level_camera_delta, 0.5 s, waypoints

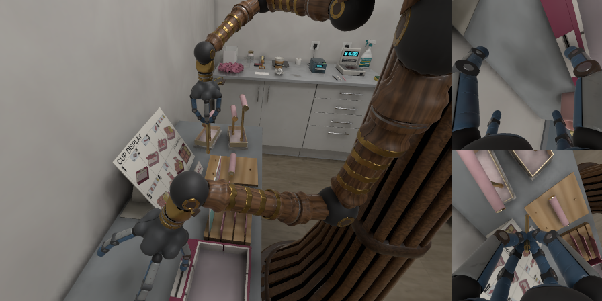R -76 487 962, 0 100 0, 8 0 -100, 7, tips 0 -12 179, 13 0 179, 0 15 179, -13 0 179. L -203 602 361, -47 88 -2, 88 47 10, 195, tips 0 110 179, 110 0 179, 0 -110 179, -110 0 179. Base. Camera 719, 1 56 83, 100 -2 0

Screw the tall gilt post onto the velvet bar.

R435466598500441501493t500515491i476500485m500478487r523500485 L500500500m500500500r500500500 B500500500
